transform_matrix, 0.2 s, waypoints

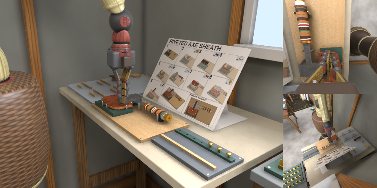R 459 -110 60, -1 0 -100, -100 6 1, 0. Base. Camera -28 -859 371, 58 75 -32, 79 -61 0
matrix: -0.061 -0.998 -0.009 0.459 -0.998 0.061 0.005 -0.110 -0.004 0.010 -1.000 0.060; gripper: 0.000
base: 0.000 0.000 0.000

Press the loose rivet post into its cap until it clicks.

matrix: -0.061 -0.998 -0.009 0.458 -0.998 0.061 0.005 -0.110 -0.004 0.010 -1.000 0.060
